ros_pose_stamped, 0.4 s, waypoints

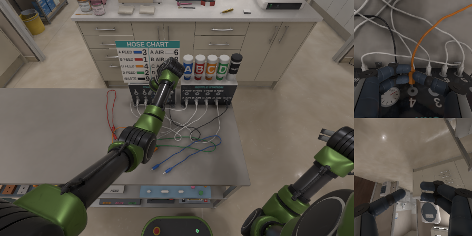R 412 -585 1060, 61 -32 -72, 41 91 -5, 26, tips 0 -22 129, 12 21 131, -12 21 130. L 701 82 937, 7 -1 -100, 10 99 0, 3, tips 0 8 126, 12 -12 130, -12 -13 131. Base. Head 0 54. Camera 107 -2 1615, 58 0 -82, 0 -100 0
right_pose: {position: {x: 0.4118, y: -0.5846, z: 1.0595}, orientation: {x: 0.183, y: 0.910, z: -0.102, w: 0.358}}
right_gripper: {position: 0.0264}
right_thumb: {thumb_x: 0.0000, thumb_y: -0.0223, thumb_z: 0.1293}
right_index: {index_x: 0.0115, index_y: 0.0212, index_z: 0.1305}
right_middle: {middle_x: -0.0115, middle_y: 0.0211, middle_z: 0.1304}
left_pose: {position: {x: 0.7007, y: 0.0823, z: 0.9365}, orientation: {x: 0.051, y: 0.998, z: -0.001, w: 0.035}}
left_gripper: {position: 0.0032}
left_thumb: {thumb_x: 0.0000, thumb_y: 0.0079, thumb_z: 0.1259}
left_index: {index_x: 0.0115, index_y: -0.0120, index_z: 0.1295}
left_middle: {middle_x: -0.0115, middle_y: -0.0129, middle_z: 0.1309}
base: {forward: 0.0000, left: 0.0000, turn_left: 0.000}
head: {pan: -0.002, tilt: 0.950}

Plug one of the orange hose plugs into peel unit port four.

right_pose: {position: {x: 0.4122, y: -0.5847, z: 1.0594}, orientation: {x: 0.183, y: 0.910, z: -0.102, w: 0.358}}
right_thumb: {thumb_x: 0.0000, thumb_y: -0.0221, thumb_z: 0.1293}
right_index: {index_x: 0.0115, index_y: 0.0214, index_z: 0.1307}
right_middle: {middle_x: -0.0115, middle_y: 0.0213, middle_z: 0.1301}
left_pose: {position: {x: 0.7172, y: 0.0842, z: 0.9381}, orientation: {x: 0.051, y: 0.998, z: -0.001, w: 0.023}}
left_gripper: {position: 0.0000}
left_thumb: {thumb_x: 0.0000, thumb_y: -0.0064, thumb_z: 0.1156}
left_index: {index_x: 0.0115, index_y: 0.0011, index_z: 0.1215}
left_middle: {middle_x: -0.0115, middle_y: 0.0027, middle_z: 0.1219}
head: {pan: 0.001, tilt: 0.950}
